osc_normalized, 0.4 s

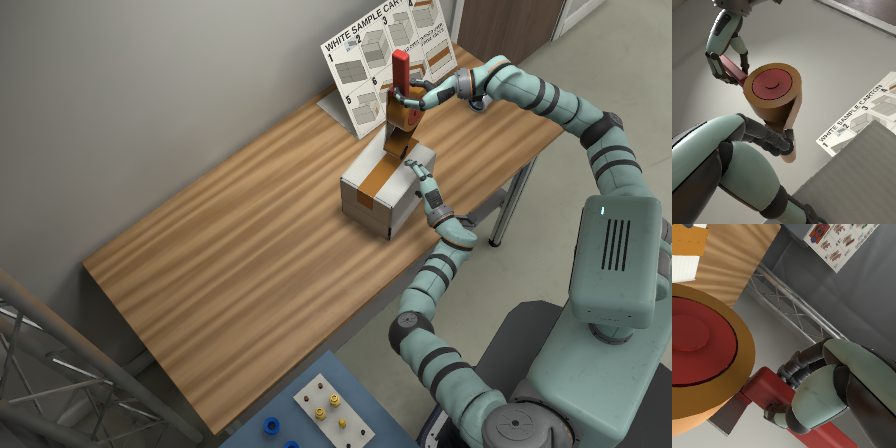R 606 -286 419, 99 0 -17, 0 100 -5, 16, tips 9 25 104, 19 53 105, 4 54 106. L 531 -244 190, 79 -38 -48, -43 21 -88, 75, tips 13 10 103, 17 -76 107, 3 -79 107. Base. Camera 173 512 1419, 31 -38 -87, -81 -58 -4

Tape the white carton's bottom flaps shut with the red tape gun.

[-0.003, -0.555, -0.082, 0.057, -0.004, 0.000, 0.98, 0.007, 0.006, 0.000, 0.000, 0.000, 0.000, 0.000, 0.000, 0.000, -0.130, 0.378, 0.312, 0.089, 0.114, -0.297, -1.00, 0.000, 0.000, 0.000, 0.003, -0.052, -0.009, 0.000, -0.032, -0.003, 0.000, 0.000, 0.000]
